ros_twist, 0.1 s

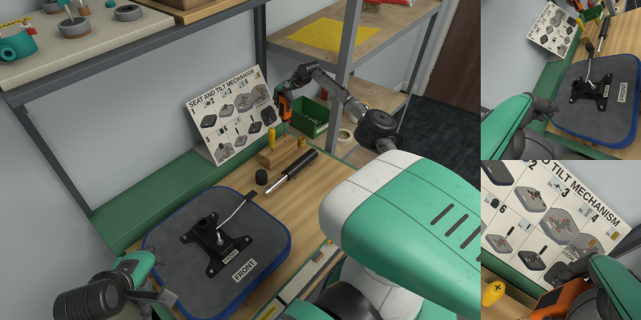R 684 -474 280, -1 0 -100, 100 -2 -1, 35, tips 18 19 124, 22 69 125, 4 68 125, -13 67 122, -27 84 111. L 343 338 418, 1 0 -100, -70 71 -1, 96, tips 15 12 123, 21 -106 124, 4 -106 125, -13 -107 122, -28 -104 102. Base. Camera -8 368 1027, 55 -46 -69, -69 -72 -8

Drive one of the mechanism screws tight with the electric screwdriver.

right_twist: {linear: {x: -0.007, y: 0.043, z: 0.224}, angular: {x: 0.00, y: 0.00, z: 0.00}}
right_gripper: {position: 0.020}
right_thumb: {thumb_x: 0.000, thumb_y: 0.000, thumb_z: 0.000}
right_index: {index_x: 0.000, index_y: 0.000, index_z: 0.000}
right_middle: {middle_x: 0.000, middle_y: 0.000, middle_z: 0.000}
right_ring: {ring_x: 0.000, ring_y: 0.000, ring_z: 0.000}
right_little: {little_x: 0.000, little_y: 0.000, little_z: 0.000}
left_twist: {linear: {x: 0.000, y: 0.000, z: 0.000}, angular: {x: 0.00, y: 0.00, z: 0.00}}
left_gripper: {position: 0.096}
left_thumb: {thumb_x: 0.000, thumb_y: 0.000, thumb_z: 0.000}
left_index: {index_x: 0.000, index_y: 0.000, index_z: 0.000}
left_middle: {middle_x: 0.000, middle_y: 0.000, middle_z: 0.000}
left_ring: {ring_x: 0.000, ring_y: 0.000, ring_z: 0.000}
left_little: {little_x: 0.000, little_y: 0.000, little_z: 0.000}
cmd_vel: {linear: {x: 0.000, y: 0.000}, angular: {z: 0.00}}
